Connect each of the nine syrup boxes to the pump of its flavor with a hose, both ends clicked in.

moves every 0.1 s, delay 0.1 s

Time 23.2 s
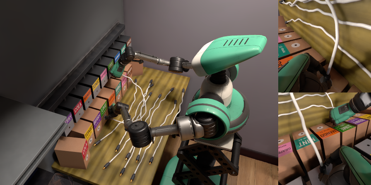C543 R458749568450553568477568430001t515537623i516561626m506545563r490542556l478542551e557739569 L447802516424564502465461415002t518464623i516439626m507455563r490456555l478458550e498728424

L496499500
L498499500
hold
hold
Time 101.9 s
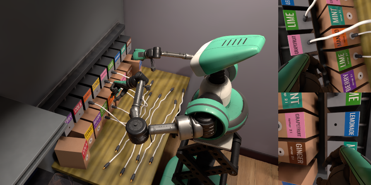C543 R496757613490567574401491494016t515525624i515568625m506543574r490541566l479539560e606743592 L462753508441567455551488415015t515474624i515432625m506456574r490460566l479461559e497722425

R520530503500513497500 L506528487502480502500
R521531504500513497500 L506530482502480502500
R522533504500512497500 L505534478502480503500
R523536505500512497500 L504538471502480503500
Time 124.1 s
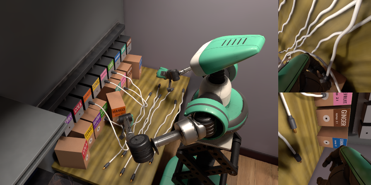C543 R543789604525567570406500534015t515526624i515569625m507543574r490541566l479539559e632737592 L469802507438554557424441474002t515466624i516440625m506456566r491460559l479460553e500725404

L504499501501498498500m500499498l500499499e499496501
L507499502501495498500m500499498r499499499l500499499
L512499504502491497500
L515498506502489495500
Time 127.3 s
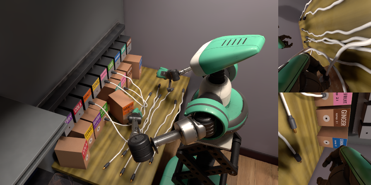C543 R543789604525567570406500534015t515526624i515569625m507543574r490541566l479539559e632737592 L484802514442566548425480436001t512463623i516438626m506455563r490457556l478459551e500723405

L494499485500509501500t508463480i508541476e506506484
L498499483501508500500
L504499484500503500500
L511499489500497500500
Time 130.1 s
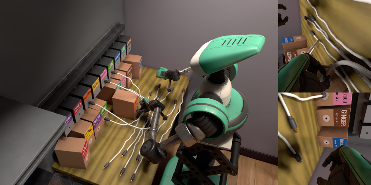C543 R543789604525567570406500534015t515526624i515569625m507543574r490541566l479539559e632737592 L498802529425566508472480406001t513462624i517437626m506455562r490457556l478459551e514758421

L482499469500519500500t506468485i506535483
L483499469499520500500t506469485i506535483
L485499470499520500500t506469486i506533484e486460467
L487499471500518500500t506471487i506532486e487459473
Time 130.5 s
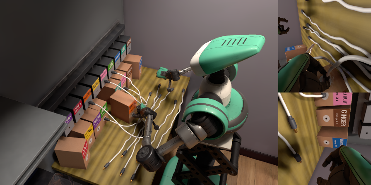C543 R543789604525567570406500534015t515526624i515569625m507543574r490541566l479539559e632737592 L492802518429566526450479416002t512463624i516438626m506455562r490457556l478459551e510747405

L489499472500516500500e490462477
L493499474i506531486e496473481
L496499477500503499500t506472488e502484483
L501499481t506473488i505529487
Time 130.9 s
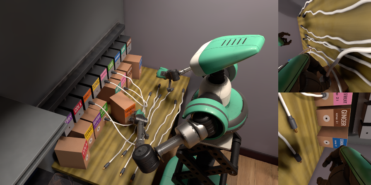C543 R543789604525567570406500534015t515526624i515569625m507543574r490541566l479539559e632737592 L487802509436565540433479429002t512463624i515438626m506455562r490457556l478459551e506733396

L504498484500500500500t506474489i505528488
L509499489
L511499493t506472488i504529487
L514499498
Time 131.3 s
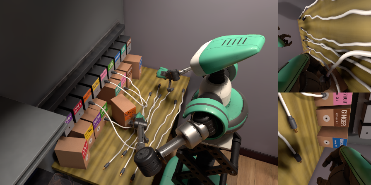C543 R543789604525567570406500534015t515526624i515569625m507543574r490541566l479539559e632737592 L488802503437566541433479429002t512464624i517438626m506455562r490457556l478459551e508731391

L516499503500498500500i505530487
L521498512500493500500
L523498519500487500500
L525498527501482500500
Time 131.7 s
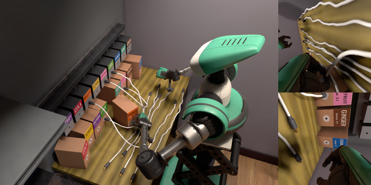C543 R543789604525567570406500534015t515526624i515569625m507543574r490541566l479539560e632737592 L493802504435566538436479427003t512465625i515439626m506455562r490457556l478459551e510736391

L523497532501479500500t505473489i505527489
L520497537501478500500
L515497539501478500500t505474490i505525490e510536552
L509497539501478500500t504476491i504524490
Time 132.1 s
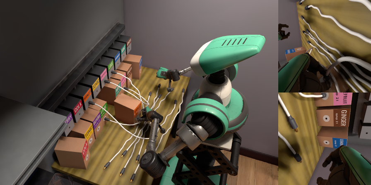C543 R543789604525567570406500534015t515526624i515569625m507543574r490541566l479539559e632737592 L501803514427566520457479412003t513465625i516439626m506455562r490457556l478459551e514753403

L502497537501480500500t504478492i504522491
L491497532501485500500t504479493i504521492
L483497524500492501500i502520492
L484498514500497501500
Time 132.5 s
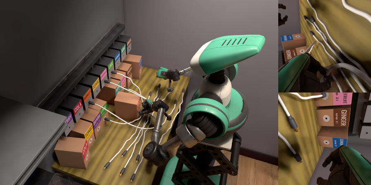C543 R543789604525567570406500534015t515526624i515569625m507543574r490541566l479539559e632737592 L502803528425566500481479404003t514465625i517439626m506455562r490457556l478459551e518762423

hold
hold
hold
hold
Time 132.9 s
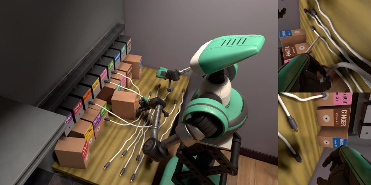C543 R543789604525567570406500534015t515526624i515569625m507543574r490541566l479539559e632737592 L498803532425566498484479404003t514465625i515439626m506455562r490457556l478459551e518761427

hold
hold
hold
L498497498501502500500
L495497496501505500500
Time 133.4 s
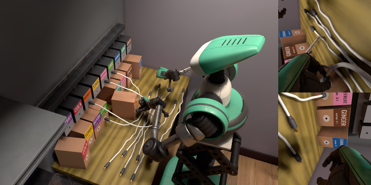C543 R543789604525567570406500534015t515526624i515569625m507543574r490541566l479539559e632737592 L498803532425566498484479404003t514465625i515439626m506455562r490457556l478459551e518761427

L490498493500508500500
L485498491500509500500
L481498492500509500500
L479498495500508500500
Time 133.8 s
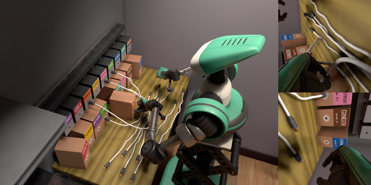C543 R543789604525567570406500534015t515526624i515569625m507543574r490541566l479539559e632737592 L494802529425566507473479406003t514465625i515438626m506455562r490457556l478459551e515759422

L477499498500507500500
L475499501500505500500
L473499505500503500500i504522492
L471499508
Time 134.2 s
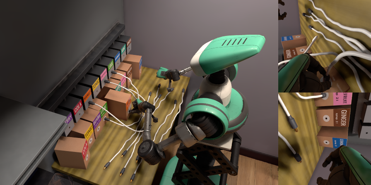C543 R543789604525567570406500534015t515526624i515569625m507543574r490541566l479539559e632737592 L485802529426566513465479409003t515465625i515438626m506455562r490457556l478459551e512754418

L470499510
L470500511
L470500511
L471500511
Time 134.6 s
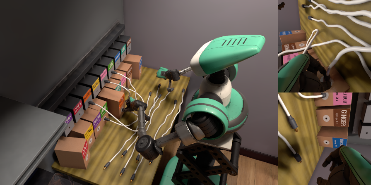C543 R543789604525567570406500534015t515526624i515569625m507543574r490541566l479539559e632737592 L474802533426566514465479409003t515465625i517439626m506455562r490457556l478459551e509751423

L473500510
L476500509
L480500508
L483500506
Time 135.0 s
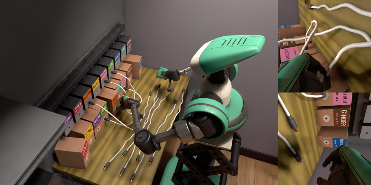C543 R543789604525567570406500534015t515526624i515569625m507543574r490541566l479539559e632737592 L463802537426566514465479409003t515465625i517439626m506455562r490457556l478459551e507748429

L487500505
L490500503e497494506
L494500502
hold
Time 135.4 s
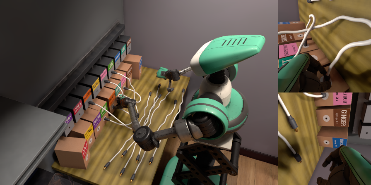C543 R543789604525567570406500534015t515526624i515569625m507543574r490541566l479539559e632737592 L458802539426566514465480409003t515465625i517439626m506455562r490457556l478459551e506746432

hold
hold
L496499500501500500500t504469487i505531486m500500501r500500501l500500501
L491499501502500499500t506457476i508542475
L487499501505500498500t506457475i508543474
